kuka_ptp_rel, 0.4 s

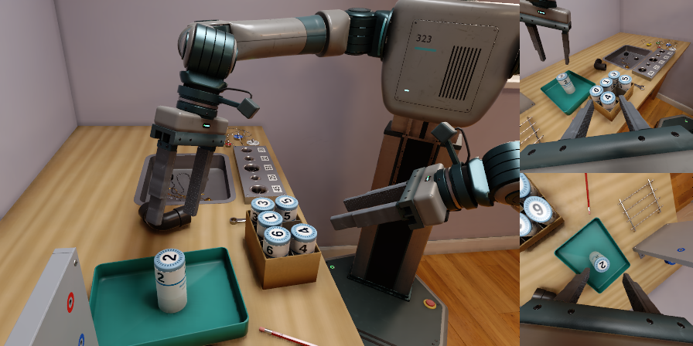R joints 84 43 -79 84 70 -83 134, 774 -327 200, 34 -4 -94, 94 -5 34, 78. L joints 47 16 -40 98 -98 79 -37, 599 -83 187, -4 -82 -57, -100 6 0, 60. Torso joints 727. Camera 1148 5 535, -80 -38 -46, -46 89 6

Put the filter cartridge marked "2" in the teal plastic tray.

R: PTP_REL {A1 0.08, A2 0.19, A3 0.09, A4 0.23, A5 0.07, A6 -0.15, A7 -0.01}
L: PTP_REL {A1 -0.02, A2 0.03, A3 0.01, A4 0.09, A5 -0.01, A6 0.00, A7 0.05}
